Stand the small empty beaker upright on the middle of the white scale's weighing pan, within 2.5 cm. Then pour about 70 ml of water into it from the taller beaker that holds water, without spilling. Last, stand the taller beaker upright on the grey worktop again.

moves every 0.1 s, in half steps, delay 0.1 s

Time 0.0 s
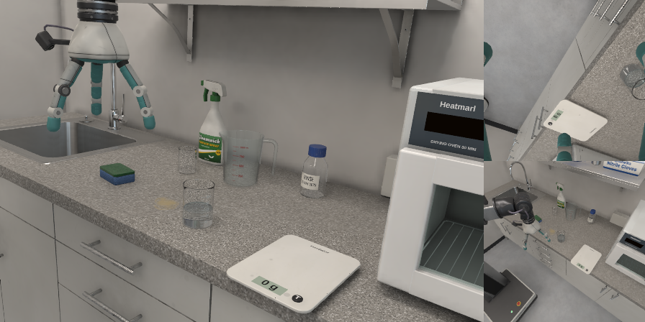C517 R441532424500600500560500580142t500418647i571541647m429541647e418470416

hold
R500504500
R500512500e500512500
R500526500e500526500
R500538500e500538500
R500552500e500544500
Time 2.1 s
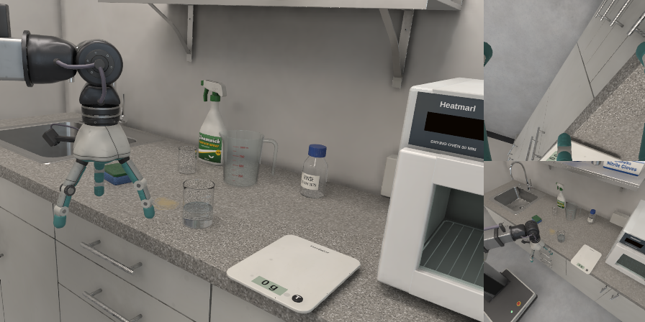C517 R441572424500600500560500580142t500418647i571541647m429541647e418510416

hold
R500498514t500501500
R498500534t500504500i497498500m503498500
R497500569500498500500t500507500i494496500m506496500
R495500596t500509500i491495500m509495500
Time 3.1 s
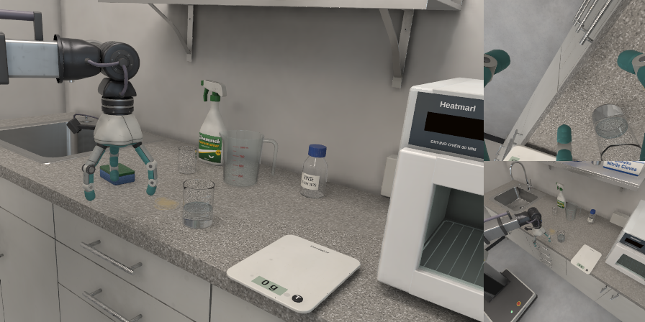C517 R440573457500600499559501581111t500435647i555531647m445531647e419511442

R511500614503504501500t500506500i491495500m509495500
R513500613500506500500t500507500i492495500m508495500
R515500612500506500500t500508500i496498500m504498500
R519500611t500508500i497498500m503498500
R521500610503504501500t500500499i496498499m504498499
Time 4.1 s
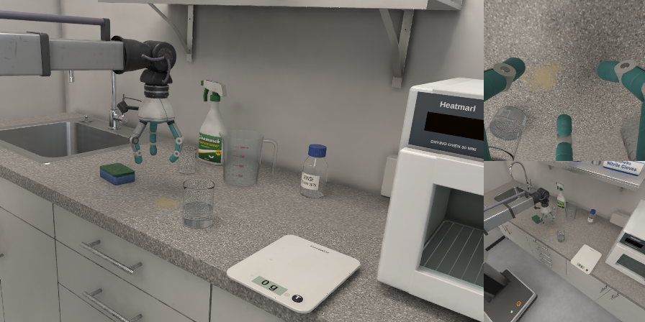C517 R448573515500600499567500574080t500449647i540523646m460523646e431511495

R530500609502508499500
R528500610500506500500
R530500609500508500500
R527500609500508500500
R528500606502508499500
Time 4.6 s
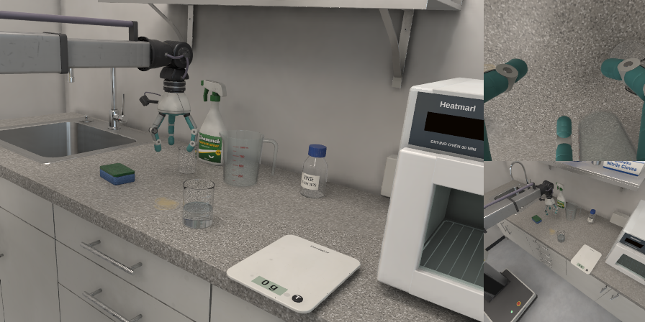C517 R455573543500600499572500569082t500451647i542524647m458524647e439511522

R525500598503508501500
R522500586501508502500
R517500560500506500500
R509500537
R503500515
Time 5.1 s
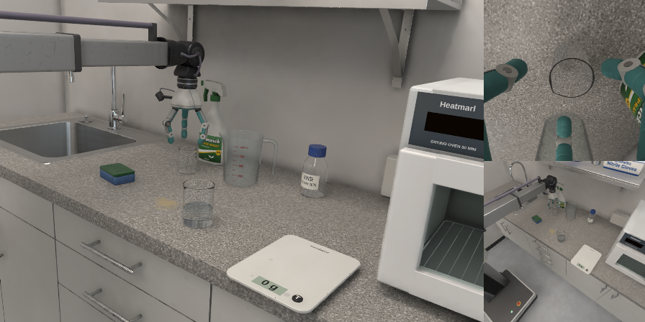C517 R460573564500600500576500565082t500451647i542524647m458524647e446511544

R500498504
hold
hold
R500502500
R500510500e500512500
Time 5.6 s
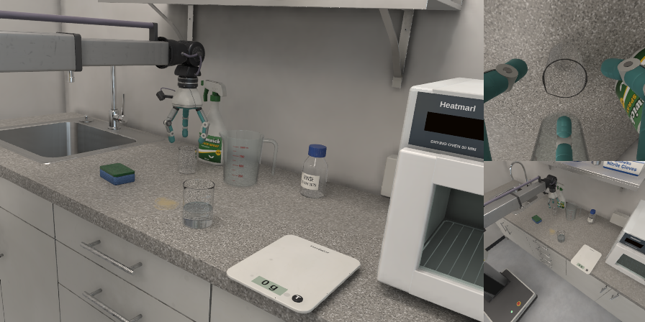C517 R460573566500600500576500565082t500451647i542524647m458524647e446511546

R500526500e500526500
R499544498e500540500
R500556500e500548500
R500556500e500548500
R500552500e500548500
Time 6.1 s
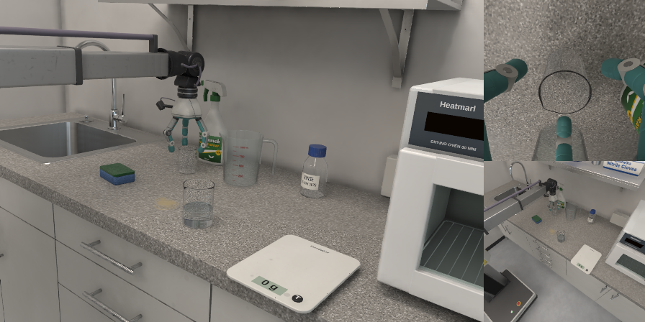C517 R460581566500600500576500565082t500451647i542524647m458524647e446518546

R500540500e500540500
hold
hold
R499496498
hold
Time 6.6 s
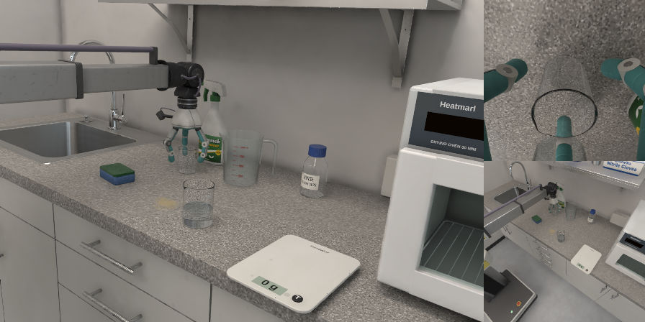C517 R460588566500600500576500565082t500451647i542524647m458524647e446526546

hold
R504500500t500502500i498499500m502499500
R509500499
R509500499t500507500i492495499m508495499
Rt500502500i498499500m502499500
Rt500504500i497498500m503498500
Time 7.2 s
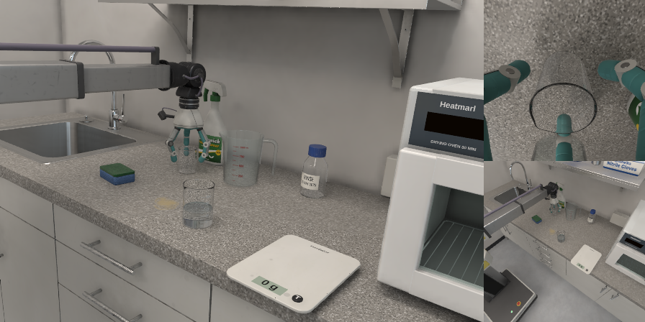C517 R462588566500600500576500565072t500455647i538522647m462522647e447526546

Rt500505500i496498500m504498500
hold
Rt500505500i495498500m505498500
Rt500505500i496498500m504498500
Rt500505500i496497500m504498500
Rt500505500i496497500m504497500
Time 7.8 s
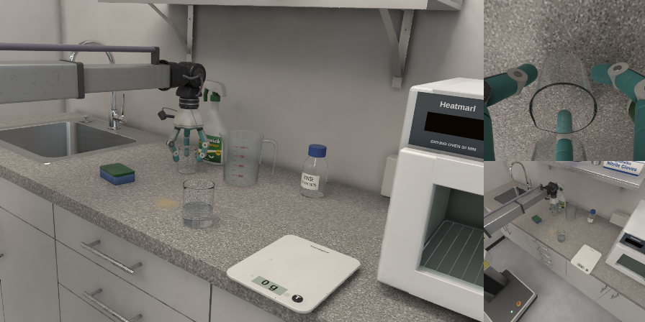C517 R462588566500600500576500565059t500462647i533519647m467519647e447526546

Rt500505500i496497500m504497500
Rt500501500i496498500m501499500
Rt500503499i497499499m503498499
Rt500508498i491495497m510494497
Rt500513496i485492494m516491494
Rt500514495i483490493m518490493
hold
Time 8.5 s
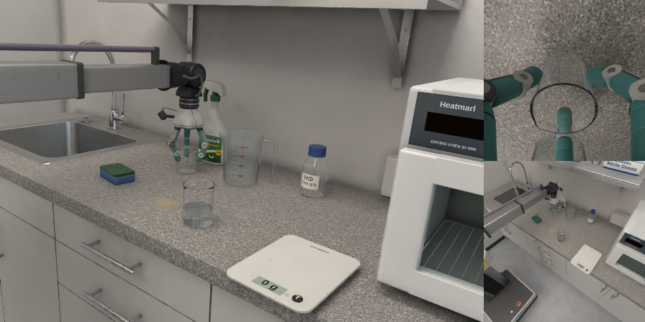C517 R462588566500600500576500565050t500467647i528516646m471517646e447526546

hold
R500496500m516489494
R500484500e500486500
R499468498e500468500
R499452498e500458500
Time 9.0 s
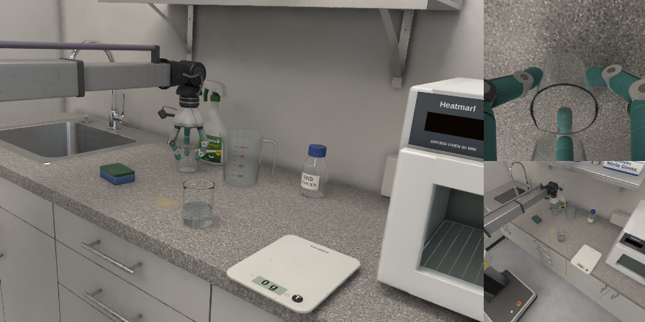C517 R462586566500600500576500565049t500468646i528516646m471517646e447525546

R499440498e500452500
R500438500e500452500
R500440500e500452500
R500440500e500454500
R500438500e500454500
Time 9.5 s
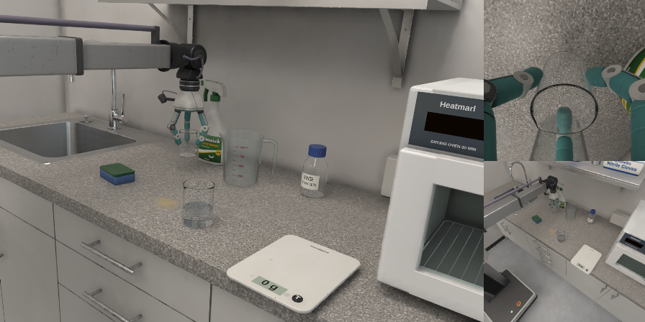C517 R462573566500600500576500565049t500468646i528516646m471517646e447513546

R500444500e500454500
R500454500e500456500
hold
hold
R500502500
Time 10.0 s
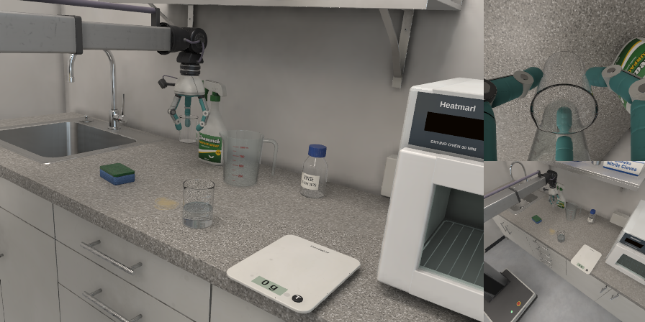C517 R462564566500600500576500565049t500468646i528516646m471517646e447502546

hold
hold
R503500491500502500500
R509500477500504500500
R520500454500508500500
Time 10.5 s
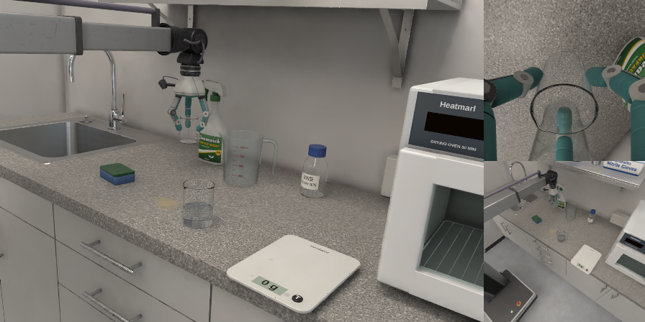C517 R462564565500600500577500564049t500468646i528516646m471517646e447502546

R531500433500512500500
R541500416500518500500
R545500407500520500500
R546498401500520500500
R545498400500520500500
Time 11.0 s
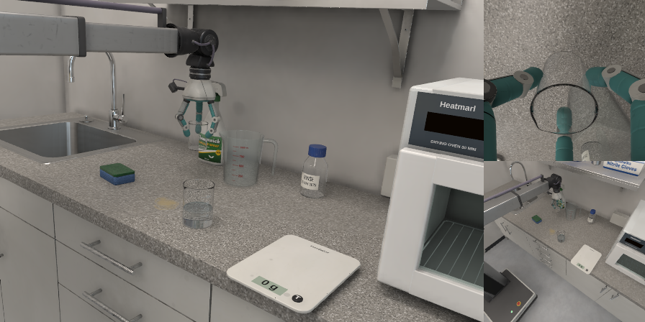C517 R472564546500600500584500554049t500468646i528516646m471517646e455502530

R546498401500520500500
R548500400500520500500
R548500400500520500500i485490494m517491494
R546500401499522498500
R547500403499522498500
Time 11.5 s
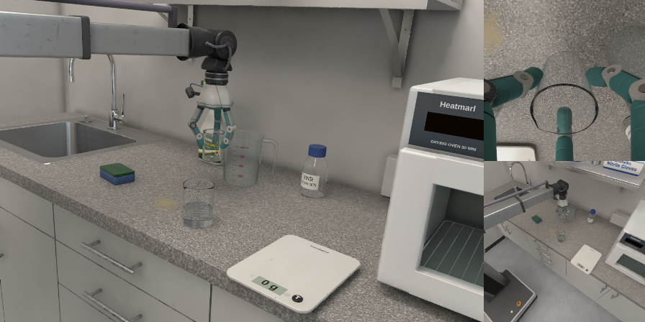C517 R484564521500600501593500538049t500468646i528516646m471517646e465502506

R547500403498522501500
R546500401498520501500
R546500401500520500500
R546500401499522498500
R546500401499522498500
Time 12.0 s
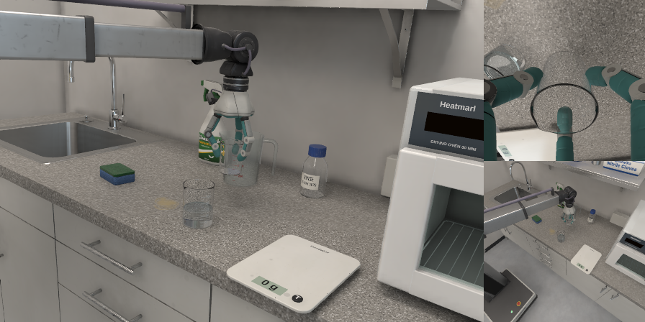C517 R497564496500600500598500520049t500468646i528516646m472517646e476502484

R546500401500522500500
R546500401500522500500
R548500400500522500500
R546500401499522498500i484491494m516490494
R546500401500520500500
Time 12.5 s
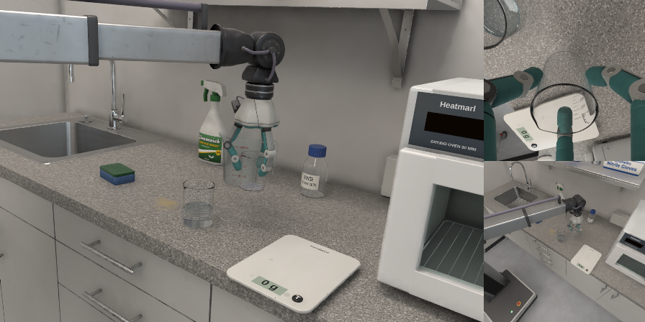C517 R509564471500600500600500500049t500468646i528516646m472517646e486502462

R546500401500520500500
R546500401500522500500
R546500401499522498500
R546500401497522499500
R545500404498520501500
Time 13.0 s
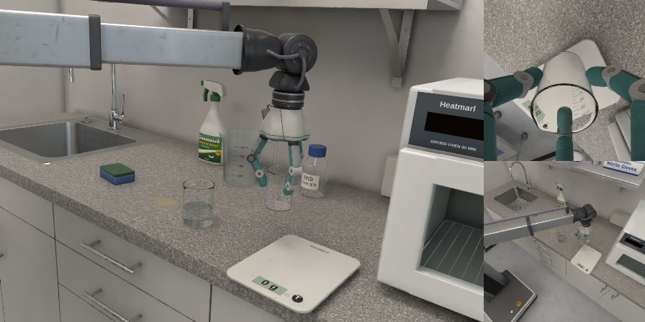C517 R522564446500600500598500481049t500468646i528516646m472517646e497502440

R540500417500518500500
R532500435500514500500
R520500457500508500500
R512500474500506500500
R506500487
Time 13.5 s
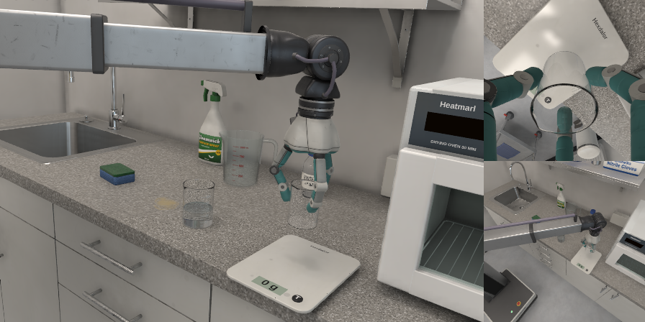C517 R530564429500600500595500469049t500468646i528516646m472517646e506502424

hold
hold
hold
R498504501
R500516500e498518501
R500534500e500532500
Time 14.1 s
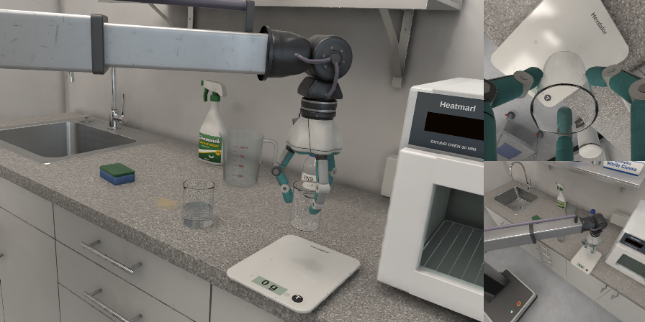C517 R531564428500600500595500468049t500468646i528516646m472517646e507502422

R500550500e500544500
R500560500e500548500
R500560500e500548500
R499558498e500546500
R499556498e499546498
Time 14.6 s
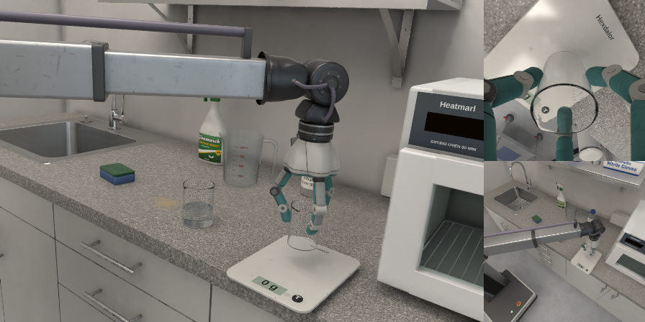C517 R531575428500600500595500468049t500468646i528516646m472517646e507513422

R500546500e500546500
R500530500e500530500
hold
hold
Ri483492494m516489493
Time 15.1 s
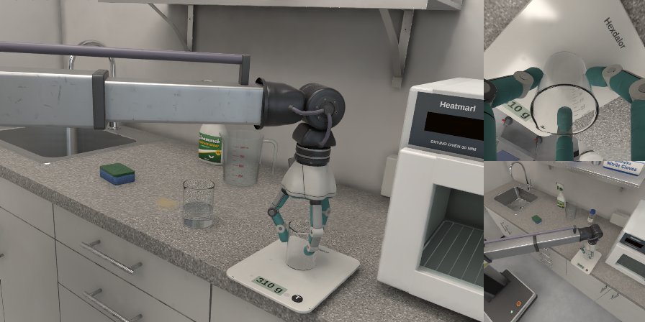C517 R530583428500600500595500468049t500468646i528516646m472517646e507522422

hold
Rt500511497i485493495m514490495
Rt500505499i493496498m507496498
Rt500499500i500499500m501500500
Ri501500500m500501500
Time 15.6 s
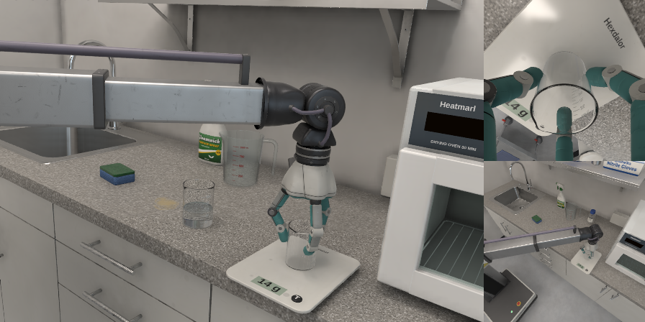C517 R531583428500600500595500468049t500468646i528516646m471517646e507522422

hold
Rt500499500i501500500m500501500
Rt500498500i501501500m499501500
Rt500494500i505503500m495503500
Rt500491500i508505500m491504500
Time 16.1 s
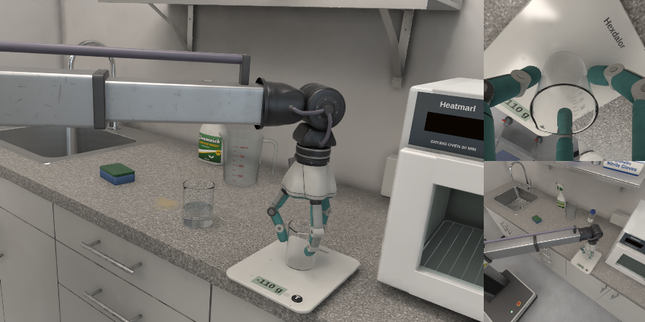C517 R531583428500600500595500468054t500465646i530517646m470518646e507522422

Rm493503500
hold
hold
hold
hold
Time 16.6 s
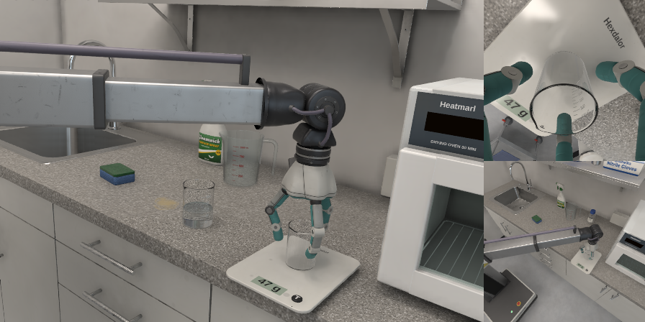C517 R531583428500600500595500468071t500457646i538521646m462522646e507522422

R500498500
R500486500e500486500
R500470500e500470500
R500452500e500458500
R500446500e500454500
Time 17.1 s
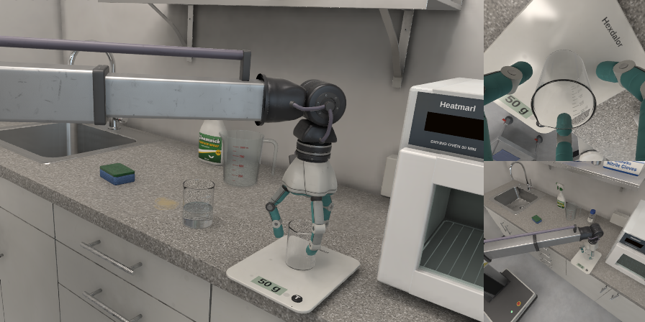C517 R531581428500600500595500468071t500456646i538522646m462522646e507519422

R500444500e500452500
R500452500e498452501
R500466500e498468501
hold
R500500500
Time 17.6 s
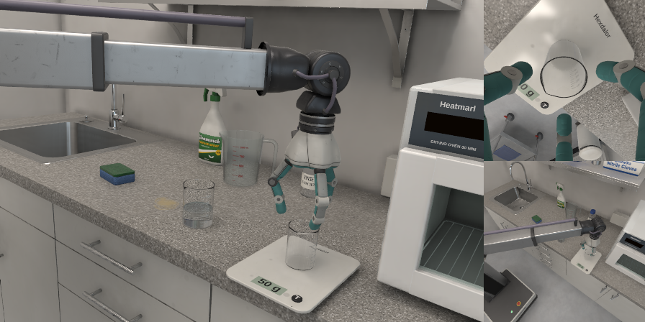C517 R531569428500600500595500468071t500456646i538522646m462522646e507508422

hold
hold
hold
R489500509t500496500i503502500m497502500
R474500522500502500500t500493500i506504500m494504500
R450500544500504500500t500490500i509505500m491505500
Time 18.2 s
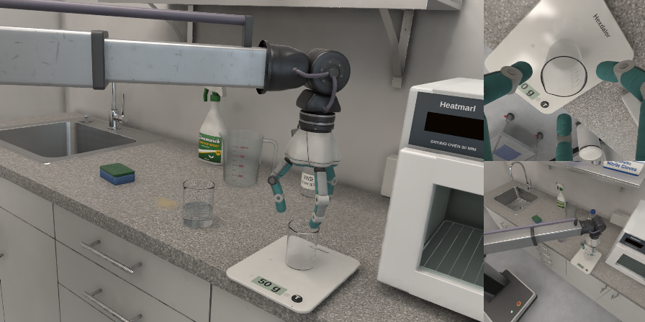C517 R530569429500600500595500468073t500456646i538522646m462522646e507508423

R433500562500506500500t500491500i508505500m492505500
R423500573500506500500
R421500572500506500500
R421500572500506500500
R421500572500506500500
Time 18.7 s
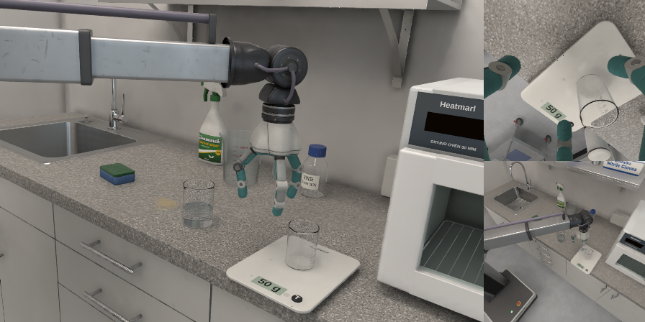C517 R514569443500600500593500464095t500444646i548528646m452528646e490508435

R422500574500506500500
R421500572
R421500572501504502500
R422500571501504502500
R431500566500504500500
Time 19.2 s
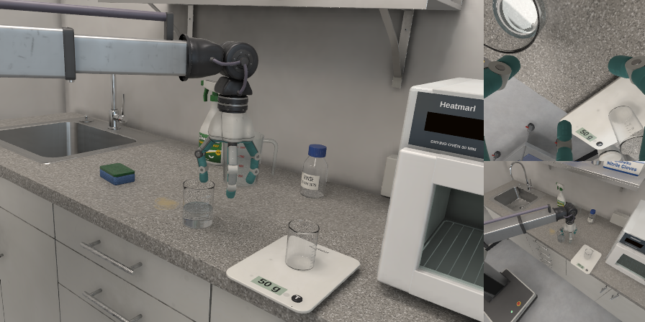C517 R493569462500600500591500459095t500444646i548528646m452528646e471508451

R439500556
R455500541
R473500525501502502500
R489500512
hold
